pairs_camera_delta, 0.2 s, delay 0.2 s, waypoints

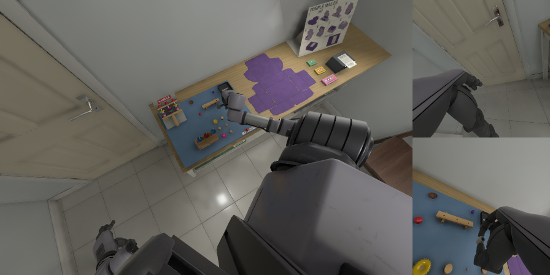R 114 -205 904, 0 31 95, -14 -94 31, 4, tips 15 31 108, 22 57 110, 5 44 66, -12 42 59, -27 39 54. L -347 392 602, 0 32 95, 86 49 -16, 96, tips 15 12 123, 26 -105 124, 5 -106 125, -16 -106 122, -40 -102 103. Base. Camera 1710, 0 -32 -95

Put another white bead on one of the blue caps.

R: position x=-52 y=+61 z=-58 rotation rx=-0.3 ry=-7.6 rz=-22.0 grip=-4 thumb thumb_x=+1 thumb_y=+3 thumb_z=-1 index index_x=+0 index_y=-3 index_z=-1 middle middle_x=+0 middle_y=+0 middle_z=+0 ring ring_x=+0 ring_y=-1 ring_z=+1 little little_x=+0 little_y=+0 little_z=+0 | L: position x=+0 y=+0 z=+0 | base forward=+1 left=+0 turn_left=+0.0
